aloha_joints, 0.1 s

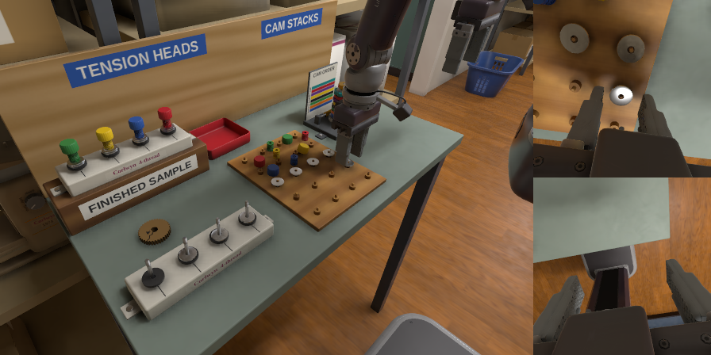R joints -6 8 17 129 0 27 6, 331 -160 211, 0 0 -100, 0 -100 0, 94. L joints -16 37 34 93 1 16 14, 409 91 43, -1 0 -100, -2 -100 0, 41. Torso joints 830. Base. Camera 87 637 454, 58 -53 -62, -67 -74 1
[-0.271, 0.648, 0.596, 1.627, 0.011, 0.278, 0.244, 0.44, -0.107, 0.135, 0.289, 2.248, 0.000, 0.469, 0.108, 1.00, 0.830, 0.000, 0.000, 0.000]

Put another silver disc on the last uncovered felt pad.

[-0.271, 0.672, 0.603, 1.611, 0.012, 0.260, 0.243, 0.44, -0.107, 0.134, 0.290, 2.249, 0.000, 0.469, 0.108, 1.00, 0.830, 0.000, 0.000, 0.000]
